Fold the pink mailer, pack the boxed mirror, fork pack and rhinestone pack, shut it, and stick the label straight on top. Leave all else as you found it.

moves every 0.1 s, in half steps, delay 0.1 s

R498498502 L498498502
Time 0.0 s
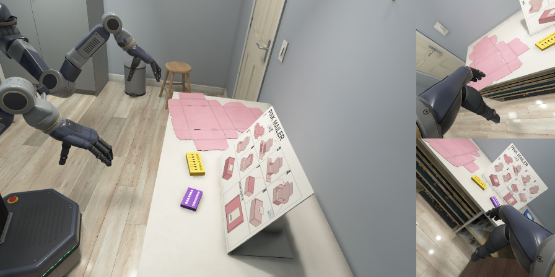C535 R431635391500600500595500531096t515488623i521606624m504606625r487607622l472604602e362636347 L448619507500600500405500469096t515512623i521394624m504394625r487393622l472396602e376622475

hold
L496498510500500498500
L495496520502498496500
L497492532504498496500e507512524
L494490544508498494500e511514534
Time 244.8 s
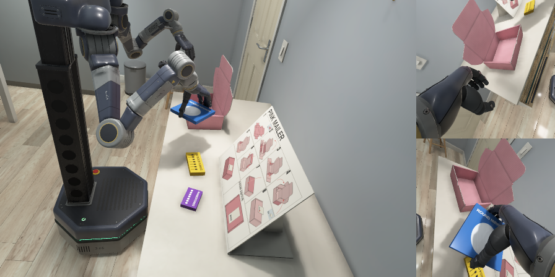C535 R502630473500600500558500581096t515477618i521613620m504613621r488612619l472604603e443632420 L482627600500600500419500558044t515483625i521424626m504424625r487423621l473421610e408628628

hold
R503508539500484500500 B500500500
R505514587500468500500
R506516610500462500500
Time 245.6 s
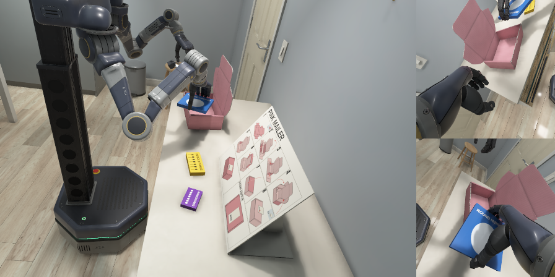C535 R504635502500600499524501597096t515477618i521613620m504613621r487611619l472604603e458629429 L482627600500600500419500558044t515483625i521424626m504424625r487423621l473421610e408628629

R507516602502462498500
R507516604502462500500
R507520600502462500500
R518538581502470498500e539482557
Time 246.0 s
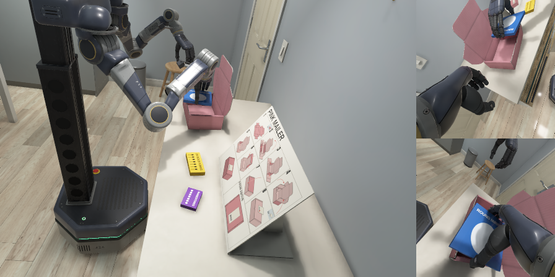C535 R506639525499600500494500600096t516478618i521613620m504613621r487612619l472604603e472625441 L482627600500600500419500558044t515483625i521424626m504424625r487423621l473421610e408628629

R527560558502480498500
R528580530502490498500
R523594509
R514588498
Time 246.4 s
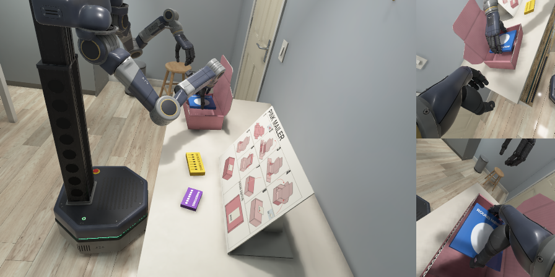C535 R511654537499600500481500598096t516478618i521613620m504613621r487612619l472604602e477624452 L482627600500600500419500558044t515483625i521424626m504424625r487423621l473421610e408628629

R504572497
R498550498t497511503i500482506r500491503e488514500
R498532498
R498514498
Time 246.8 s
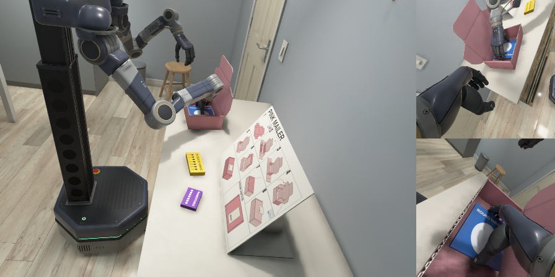C535 R513668537500600500481500598096t516478618i521613620m504613621r487612620l472604602e473629453 L482627600500600500419500558044t515483625i521424626m504424625r487423621l473421610e408628629

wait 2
R498500498t499506502i500491503m500499500r500495502l500501500
Rt500499500i500499500m501500500r500499500
Rt500498499i500501499m500502499r500501499
Rt498498498i500502498m500503498r500502498l500502499
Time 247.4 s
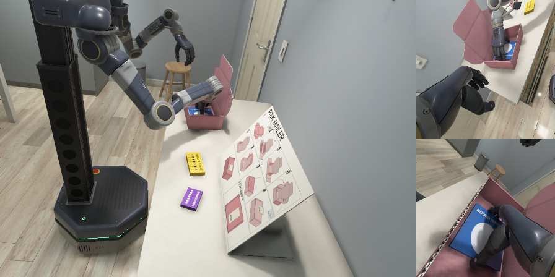C535 R513670537500600501481499598096t516476617i521614620m504614621r487613619l472604602e472630453 L482627600500600500419500558044t515483625i521424626m504424625r487423621l473421610e408628629

Rt500498498i500503498m500504497r500504498l500504498
Rt502494495i500508494m500508494r500506495l500510492
Rt497493494i500510492m500509494r500510492l499514488
Rt498495495i500507494
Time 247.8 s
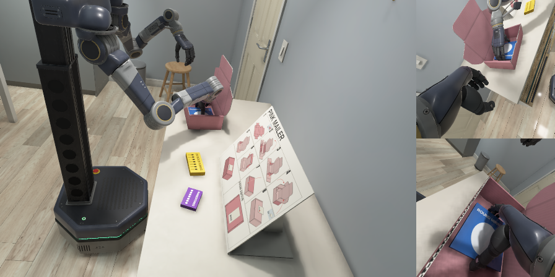C535 R513670536500600501481499598096t517472615i521618617m504618617r487617617l472608600e472630453 L482627600500600500419500558044t515483625i521424626m504424625r487423621l473421610e408628629

Rt498499499r500507495
Rm500501499r500503498l499504496
Rt501501501i500500501
hold
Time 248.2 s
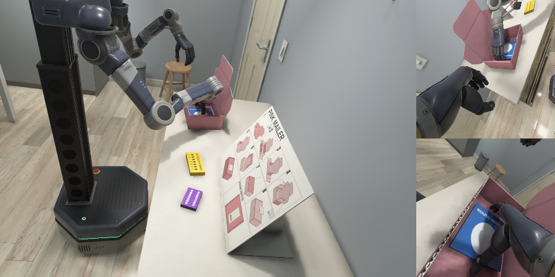C535 R513670536500600501481499598096t515468611i521625611m504625613r487626609l471621589e472630453 L482627600500600500419500558044t515483625i521424626m504424625r487423621l473421610e408628629

hold
hold
R498482498i500499500
R498452498
R496426498
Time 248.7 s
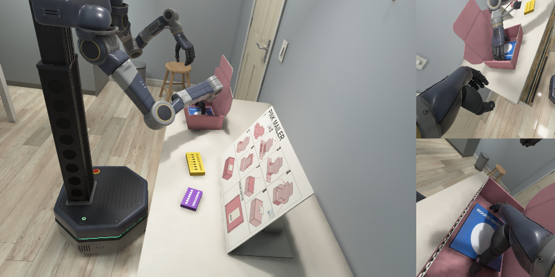C535 R513667536500600501481499598096t515468611i521625612m504625613r487626609l471621588e473628453 L482627600500600500419500558044t515483625i521424626m504424625r487423621l473421610e408628629

R490410497
R487406492500504500500e526464489
R486410486500508500500
R487428476500522500500
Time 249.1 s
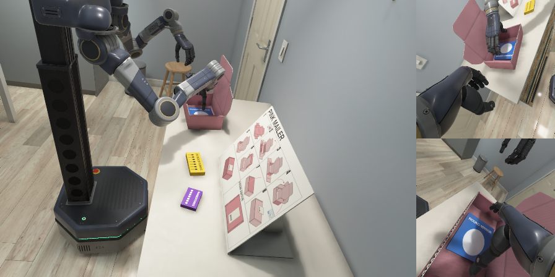C535 R511648535500600501483499599096t515468611i521624612m504625613r487626609l471621588e478622450 L482627600500600500419500558044t515483625i521424626m504424625r487423621l473421610e408628629

R490450468500542502500
R491466461500556502500
R492472457500560500500
R492472455500558500500
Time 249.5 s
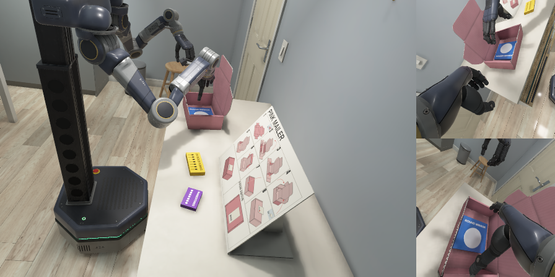C535 R509638529500600501511499599096t515468611i521624612m504625613r487626609l471621588e475623445 L482627600500600500419500558044t515483625i521424626m504424625r487423621l473421610e408628629

R490474456500558502500
R492480467500546502500
R496490483e499494490
R499496496498504500500
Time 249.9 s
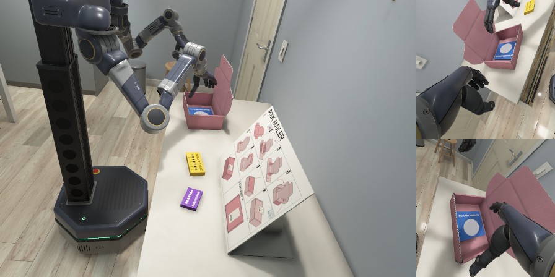C535 R508632521500600501551499586096t515468611i521624612m504625613r487626609l471621588e470626440 L482627600500600500419500558044t515483625i521424626m504424625r487423621l473421610e408628629

hold
hold
R498506453500512500500t500508505i500492506m500492506r500491507l501492508
R500514407500526500500t500512508i500488509m500488509r500487509l501489510
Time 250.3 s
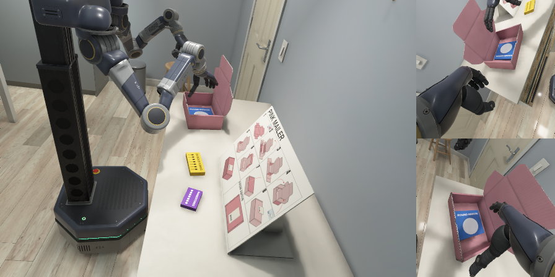C535 R508632520500600500552500585096t515468611i521624612m504625613r487626609l471621588e470625439 L482627600500600500419500558044t515483625i521424626m504424625r487423621l473421610e408628629

R500516389500532500500t500511507i500488508m500488508r500487509l501489510
R500514389500530500500i500487507m500488507r500487507l501489508
R502514393500530500500t500503502i500488506m500488505r500488504l501490507e428524466
R502516393500532500500t500503501i500489504m500489503r500488502l500489507e429520473
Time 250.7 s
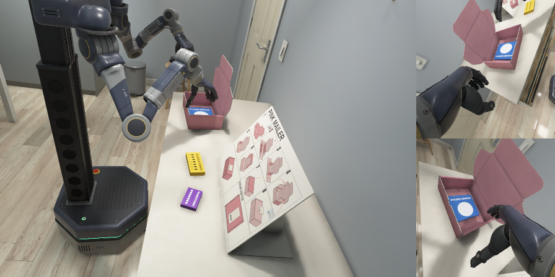C535 R508636495500600501572499570096t515481619i521609622m504610623r487609620l472607601e451634428 L482627600500600500419500558044t515483625i521424626m504424625r487423621l473421610e408628629

R502516393498530502500t500505503i500490502m500489501r500493501
R502514393498530502500t500508503m500495500r500494500l500496502
R502514391500532500500t500511504i500497500m500496500
R502514393500532500500t500505501m500499500
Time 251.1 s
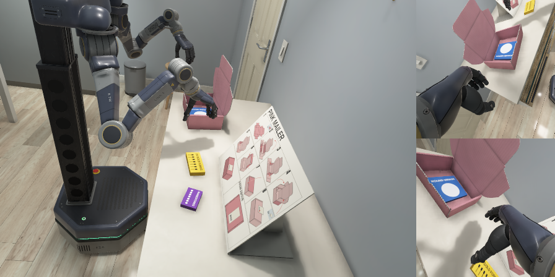C535 R509639474500600500585500553096t515485622i521597625m504598625r487599622l472598606e440637426 L482627600500600500419500558044t515483625i521424626m504424625r487423621l473421610e408628629

R502514393498530500500t500506502i500496501m500496500e454508496
R501518397498530500500t500505501i500499500m500499500e458506499
R501538411500526500500t500509502i500497500m500498500
R501564434500518500500t500516502i500494501m500497501
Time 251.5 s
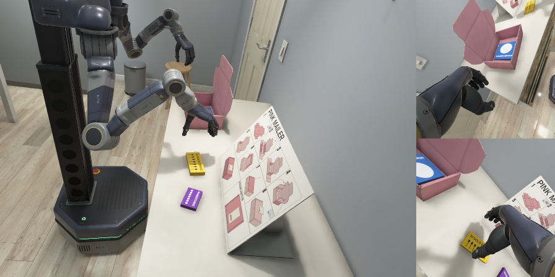C535 R510643451500600501595500532086t515494625i521594626m504596625r487597621l472598606e428640426 L482627600500600500419500558044t515483625i521424626m504424625r487423621l473421610e408628629

R498586466498510500500t500501499i500502500m500501500
R497592490
R498558502
R498518502
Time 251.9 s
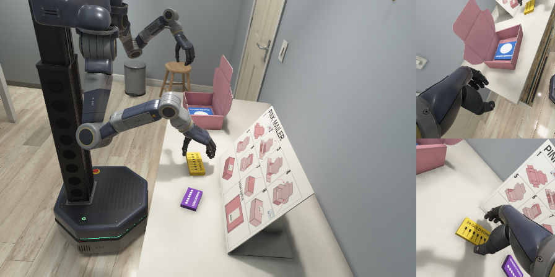C535 R510662442500600501597500523081t515499625i521596626m504596625r487597621l472598606e418649439 L482627600500600500419500558044t515483625i521424626m504424625r487423621l473421610e408628629

R498502500
Rt500499500
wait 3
R498498498
hold
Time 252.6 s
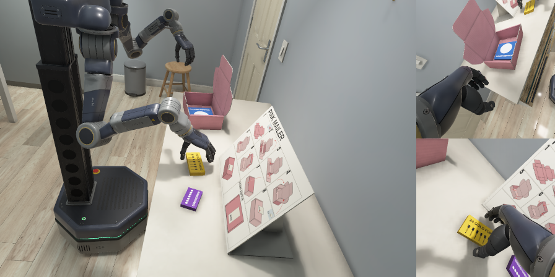C535 R510663442500600500597500523085t515497624i521596626m504597625r487597621l472598606e418649440 L482627600500600500419500558044t515483625i521424626m504424625r487423621l473421610e408628629

hold
hold
R498522498500504500500t500510500i500493500m500491500r500491500l500496502
R498542498500506500500t500513500i500489500m500488500r500487500l500493503
